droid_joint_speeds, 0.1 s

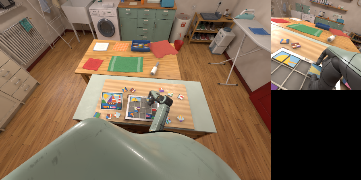R joints -21 6 92 30 -69 -17, 501 307 36, -24 26 -94, 75 66 -1, 24, tips 23 26 129, 23 85 131, 8 54 76, -13 52 68. Torso joints 723. Base. Head 46 55. Camera 80 52 892, 39 41 -82, 72 -69 0

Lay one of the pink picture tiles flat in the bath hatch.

[0.00, 0.01, -0.09, 0.01, 0.06, -0.03, 0.93, 0.001, -0.039, 0.019, -0.008, 0.040, 0.015, 0.000, 0.000, 0.000, 0.000, 0.000, 0.000, 0.000, 0.000, 0.000, 0.00, 0.00, 0.00]
